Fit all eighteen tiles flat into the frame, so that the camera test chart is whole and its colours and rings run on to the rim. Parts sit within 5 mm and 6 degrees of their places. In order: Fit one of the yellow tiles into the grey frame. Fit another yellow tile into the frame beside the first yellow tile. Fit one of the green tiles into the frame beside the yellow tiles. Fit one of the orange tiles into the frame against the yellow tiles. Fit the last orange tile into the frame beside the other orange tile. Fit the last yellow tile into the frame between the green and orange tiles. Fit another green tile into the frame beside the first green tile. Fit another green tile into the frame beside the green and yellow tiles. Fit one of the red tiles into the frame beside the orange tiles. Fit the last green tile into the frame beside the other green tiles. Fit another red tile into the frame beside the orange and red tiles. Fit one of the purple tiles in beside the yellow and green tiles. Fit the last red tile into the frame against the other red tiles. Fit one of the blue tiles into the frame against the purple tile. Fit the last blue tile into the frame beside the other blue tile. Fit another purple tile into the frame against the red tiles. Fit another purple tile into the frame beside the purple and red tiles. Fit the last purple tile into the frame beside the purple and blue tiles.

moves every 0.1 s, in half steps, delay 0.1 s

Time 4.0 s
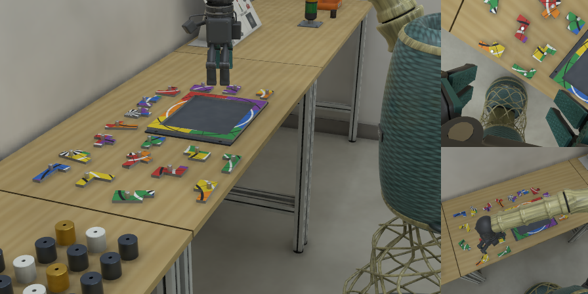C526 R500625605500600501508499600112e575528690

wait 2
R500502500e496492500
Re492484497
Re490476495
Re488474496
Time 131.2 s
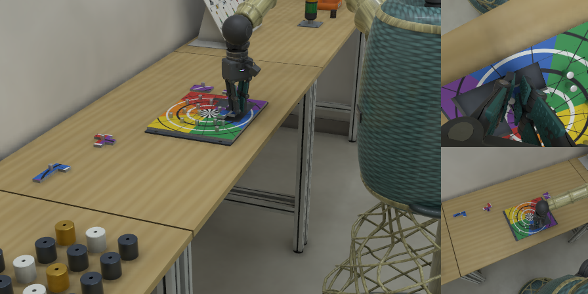C526 R513679693500600500412500453011e582576780

R498508501
R500510500e497510503
R499510498
R497510499
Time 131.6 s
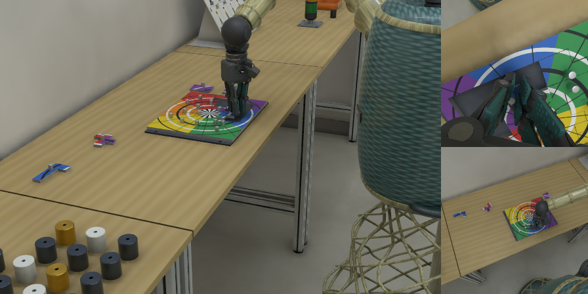C526 R513680693500600500412500453011e581577780

hold
hold
hold
R502500499500500500510
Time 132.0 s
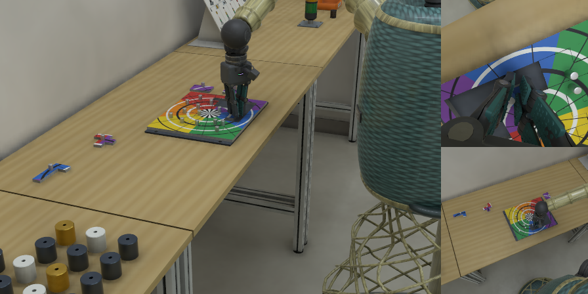C526 R512682693500600500412500453011e580578780

R502500499500500500507
hold
hold
hold
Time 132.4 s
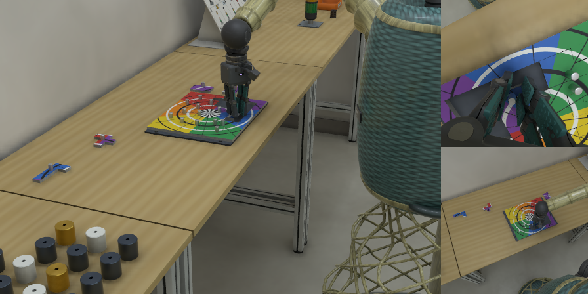C526 R513682693500600500412500453018e580578780

hold
R499472498
R497450497500500500509
R485452488500508500500
R469472477500518500500
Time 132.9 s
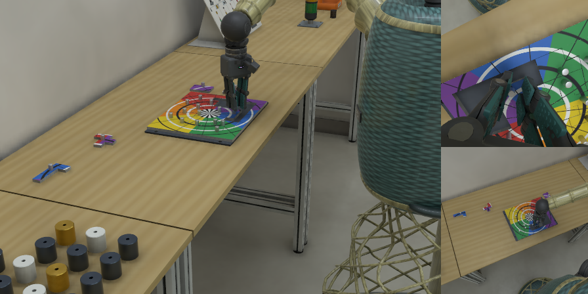C526 R512676693500600500412500453019e582576780

R440488461500532500500e436458454
R421498449500544500500e410454436
R409500438500552500500e399454422
R403500434500558500500e401458416
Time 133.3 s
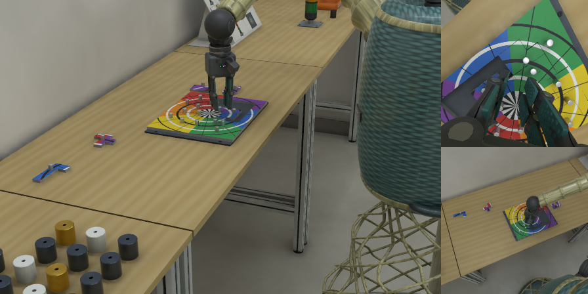C526 R498673683500600500402500479027e570567771

R401500433500558500500e404466410
R398500431500558500500e409472409
R398500431501558502500e416478409
R396498432501560502500e421484407
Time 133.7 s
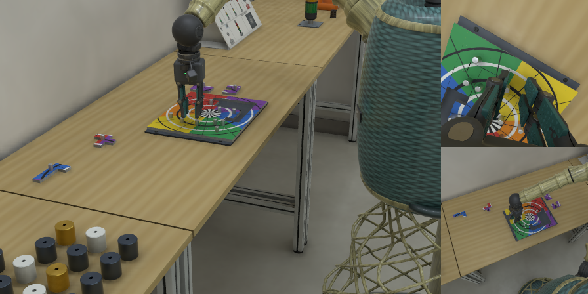C526 R477673669501600500403501522027e548559751

R396498432499560503500e426490407
R398500431499560503500e429496406
R398500431499560503500e433502405
R399500433501558502500e437506403
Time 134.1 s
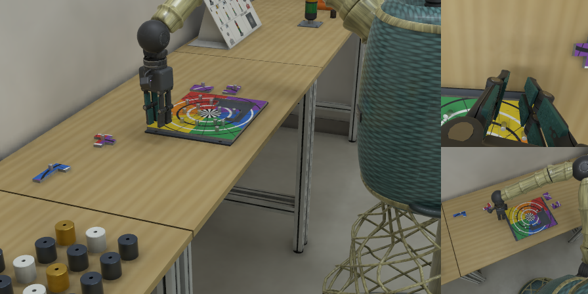C526 R455673654501600500422501562027e531557730

R397500434501558502500e441512402
R399500433501558502500e443518401
R396500432499558503500
R396500432499558503500
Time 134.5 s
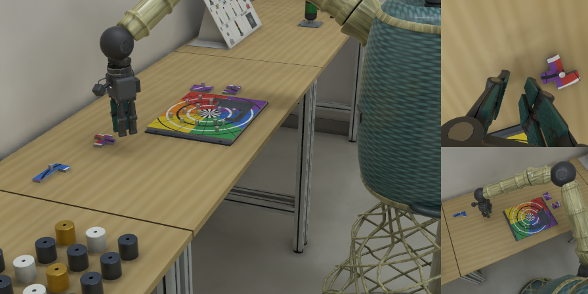C526 R433672639501600500455500590027e518560708

R397500434501560502500
R396500432501560502500e453548395
R396500432501560502500e455560395
R399502435501558502500e459570394
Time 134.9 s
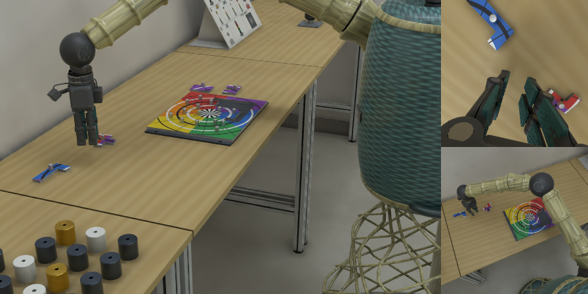C526 R413672626501600500493500600027e506568685

R410500442501552502500
R424500450501544504500
R443506465499532504500
R462514477499522503500
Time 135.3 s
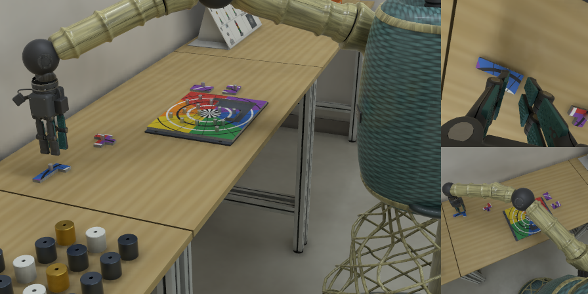C526 R392673613501600500534500594027e499584663

R478518491501512502500
R490520497
R496512499501502502500
hold
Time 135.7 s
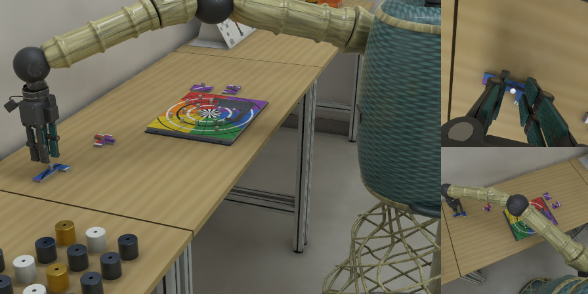C526 R389677610501600500541500591027e496593656

hold
hold
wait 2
R501500502
hold
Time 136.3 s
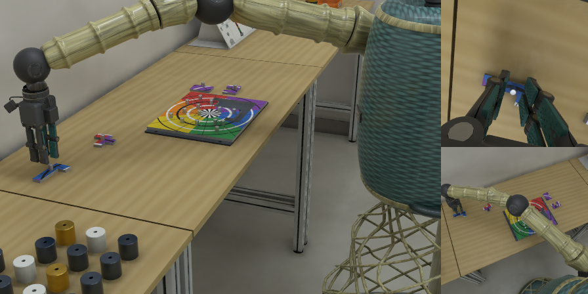C526 R388677610500600500541500591027e496593656

R501498502
hold
hold
hold
R500512500
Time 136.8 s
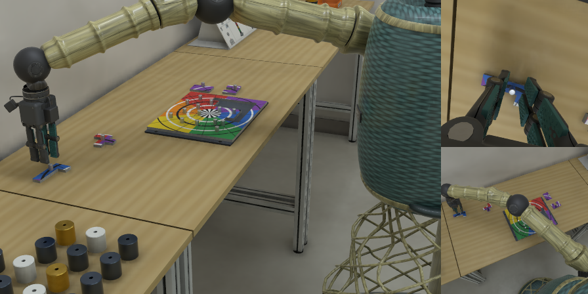C526 R388677611500600500541500591027e496593656

R500524500
R500528500
R500524500
R500514500
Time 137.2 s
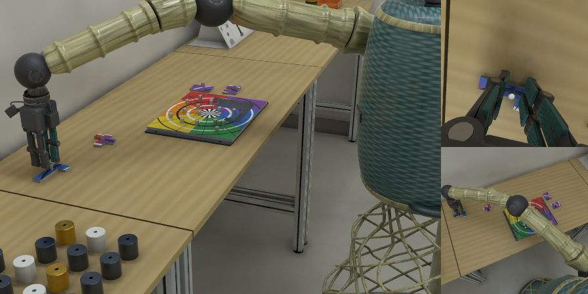C526 R388681611500600500541500591027e496595656

R500508500
hold
hold
R502498499500500500480
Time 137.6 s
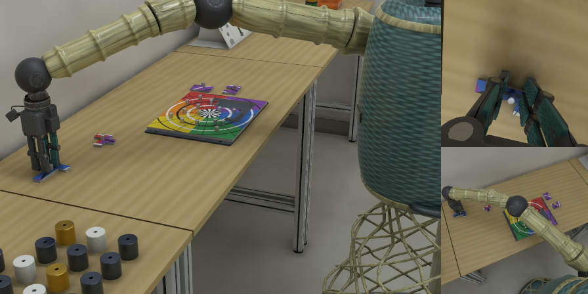C526 R388683611500600500541500591027e496596656

hold
hold
R500500500
hold
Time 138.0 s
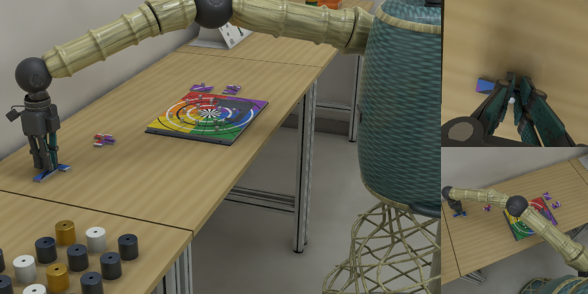C526 R388683611500600500541500591011e496596656

hold
R500466500
R503436501500498500500
R516436509500488500500e512454528
R534460520500476500500
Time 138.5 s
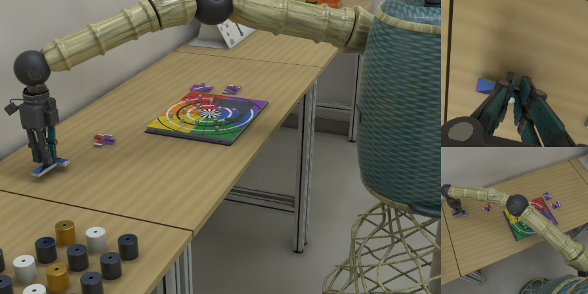C526 R388679611500600500541500591011e497592656

R557482537500460500500
R582492548500444500500
R597496555499434498500
R604498562499428498500e540438615
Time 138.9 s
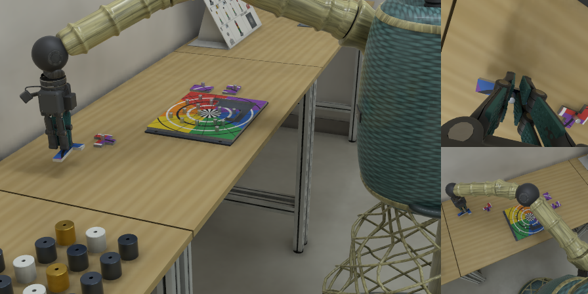C526 R400671618499600500513500599011e502576671

R604500563499426498500e542450617
R609498564499424498500e546458615
R608496562501424497500e547470611
R606498563501424497500
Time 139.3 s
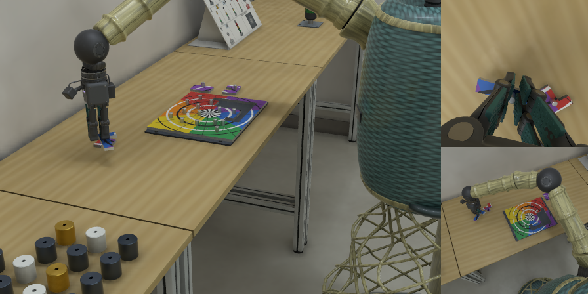C526 R423671631499600500459500591011e511563696

R606500563501424497500
R606500563501424497500e555492604
R606500561501426497500e557500605
R606502563499426498500e561506604
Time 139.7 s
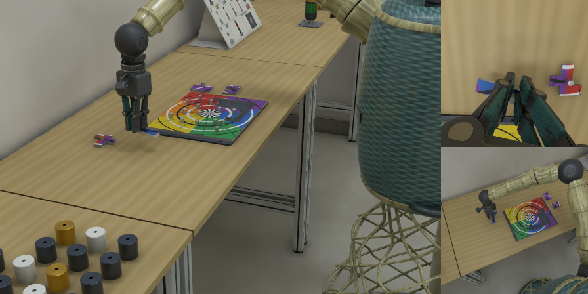C526 R446671645499600500416499554011e523559719

R604500564499424498500e565508602
R606500563501424497500e568514599
R606498563501426497500e573518595
R606500563501426497500e577524594
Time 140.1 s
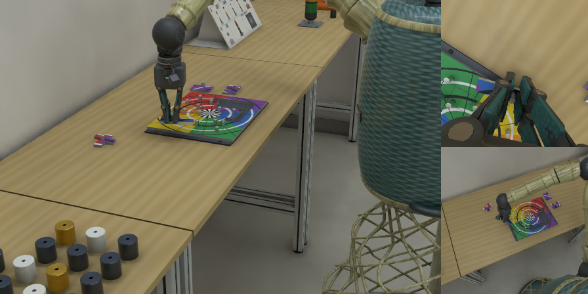C526 R466671657499600499400499508011e538560742

R604500562502424499500e581530593
R604500564502424499500
R606500563501424497500
R604500562501428497500e594550584
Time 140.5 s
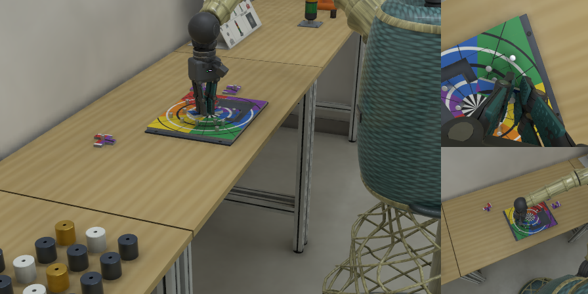C526 R492671672499600500415499447011e556566762

R593502555501434497500
R578502547501444497500
R557510536501458497500
R538518523502472499500
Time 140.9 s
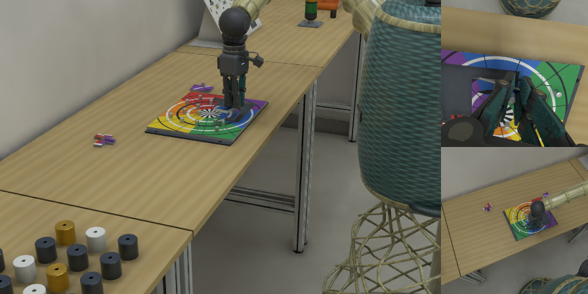C526 R511671682499600499447499415011e576577779

R519528512502486499500
R508532506502494499500
R503524501
R500514500
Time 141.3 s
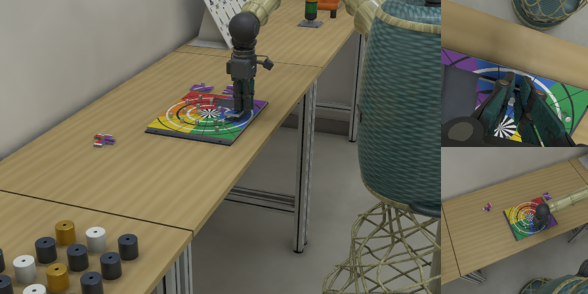C526 R518677687500600500463500407011e580582782

hold
R499502498
hold
hold
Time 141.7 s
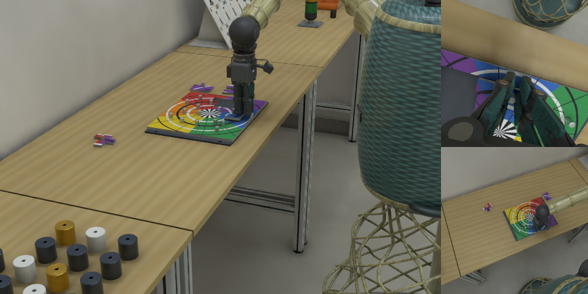C526 R518679687500600500463500407011e580582782

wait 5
R499500498
R499502498
R497504499e497512503
R499508498e497510503
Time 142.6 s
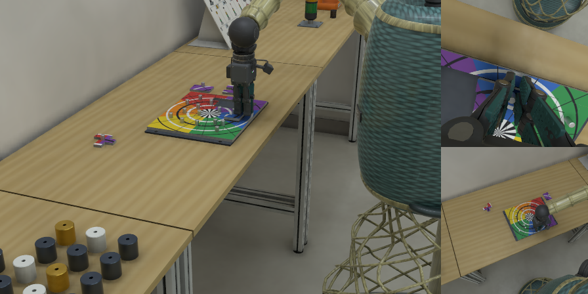C526 R518679687500600500463500407011e579582782

R500510500
R500510500
R502508499
R502506499
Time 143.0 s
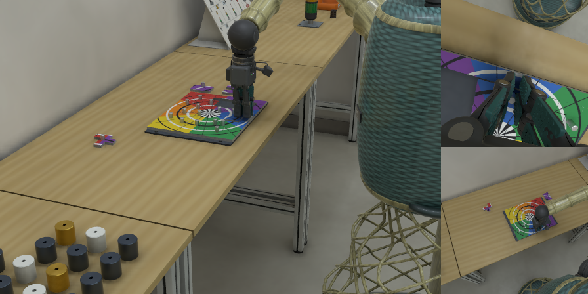C526 R517681687500600500463500407011e579584782

hold
hold
R499500498499502498510
R499500498499502498507
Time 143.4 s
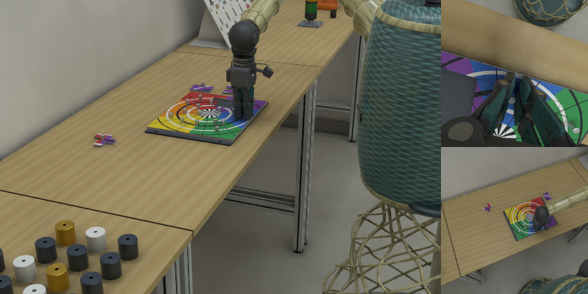C526 R518682687500600500463500407011e578584782

R500500500500500500500
hold
hold
hold
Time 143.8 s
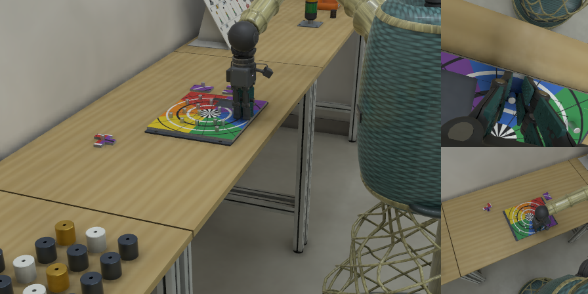C526 R518682687500600500463500407018e578584782

R501472497
R497448497500500500509
R482454491
R461472484
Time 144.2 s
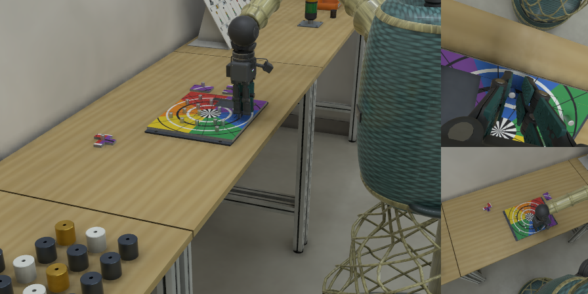C526 R518678687500600500463500407018e580582782

R430488475500498500500e441472463
R406496467
R391500461500498500500
R381500456e403476432
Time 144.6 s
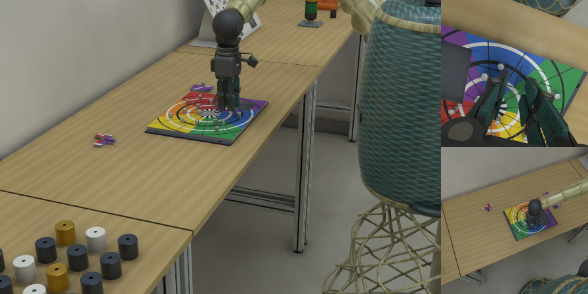C526 R504672682500600500464500407027e569575774

R377500456499498503500
R377500456499496503500
R379500457e416496429
R377500456499498503500e419508431
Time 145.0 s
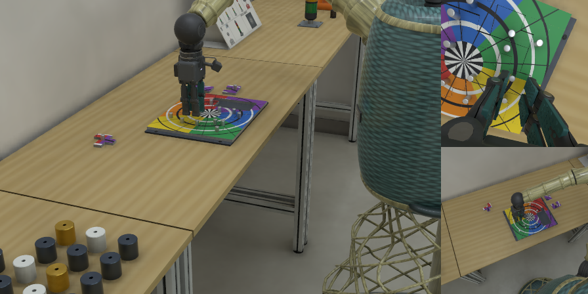C526 R478672673501600500466501406027e548570759

R378502458499498503500e423512429
R378500458499498503500e424514427
R377500456499498503500e425520424
R381500456501498504500e431524422
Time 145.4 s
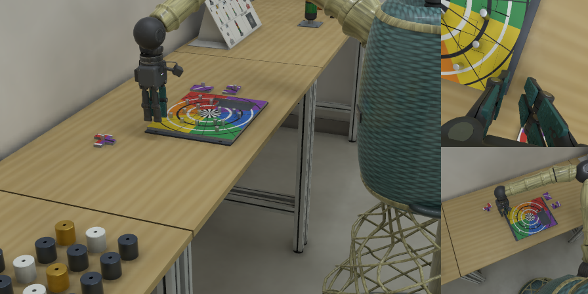C526 R451672664501600500467500406027e530573742

R391500461501498504500
R407502469499498503500
R433506477499498503500
R457514485
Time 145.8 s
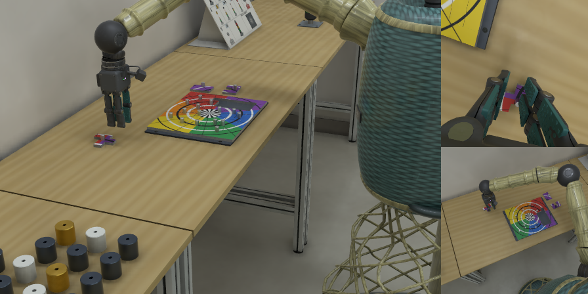C526 R428673655502600500469500405027e516578726

R476518491
R489520498
R496512501
hold
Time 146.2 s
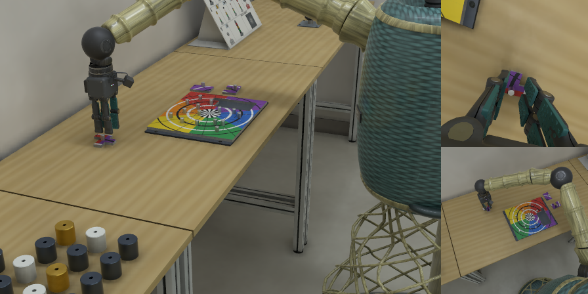C526 R421676653501600500469500405027e512581721

hold
hold
R500510500e498510505
R498522501
